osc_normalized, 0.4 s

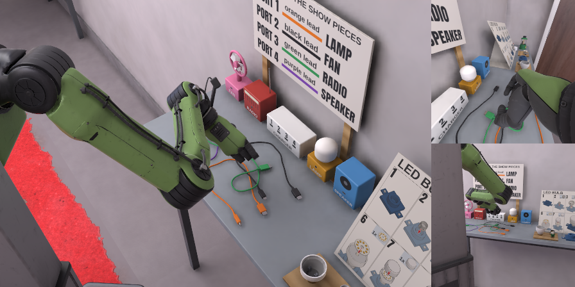R 284 -518 100, 26 -43 -86, -81 -59 5, 14, tips 17 26 106, 17 68 108, 6 44 75, -10 41 66. Base. Camera -615 -600 1127, 66 13 -74, 10 -99 -8

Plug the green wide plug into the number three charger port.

[0.000, 0.003, -0.083, 0.036, 0.006, -0.069, 0.70, 0.000, 0.000, 0.000, 0.000, 0.000, 0.000, 0.000, 0.000, 0.000, 0.000, 0.000, 0.000, 0.000, 0.000, 0.000]
